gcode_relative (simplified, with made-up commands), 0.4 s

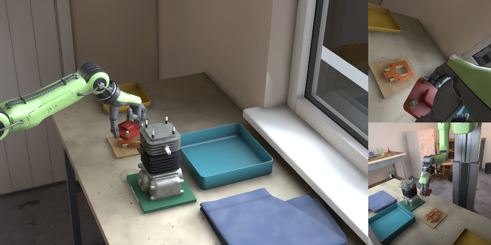R 509 -135 139, 4 -11 -99, 97 22 1, 69, tips 15 4 124, 24 88 126, 6 87 125, -10 42 56. Base. Camera -218 -1414 1039, 50 69 -52, 81 -58 1

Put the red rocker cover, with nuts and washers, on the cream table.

G91 G1 X-3.4 Y1.8 Z-71.0 A0.1 B-0.1 C-0.3 S53.5
